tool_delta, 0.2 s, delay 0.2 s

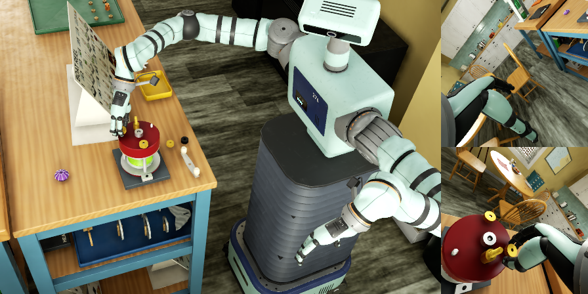R -206 1031 1025, 1 100 1, -31 2 -95, 24, tips 13 23 104, 20 60 105, 5 60 105. L 288 939 584, 0 100 0, 91 0 40, 81, tips 13 10 103, 18 -89 104, 3 -90 105. Base. Camera 1188, 6 73 68, 100 -8 0

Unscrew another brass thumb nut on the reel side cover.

R502503500499501610501t500500500i500499500m500499500 L499499501500500500500 B500500500
